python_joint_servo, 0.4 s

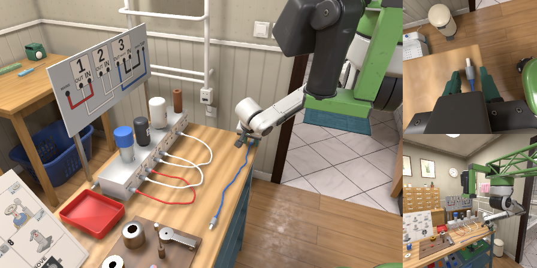R joints 91 75 -131 127 35 -91 144, 621 -286 18, -2 -46 -89, -100 4 0, 38. Torso joints 455. Base. Camera 466 644 712, 30 -75 -58, -93 -37 0
arm.servo_j([1.585, 1.310, -2.281, 2.211, 0.602, -1.594, 2.509])
arm.gripper.move(0.038)
torso.move(0.455)
base.move(0.000, 0.000, 0.000)

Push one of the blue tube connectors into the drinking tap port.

arm.servo_j([1.586, 1.311, -2.280, 2.213, 0.603, -1.594, 2.509])
arm.gripper.move(0.000)
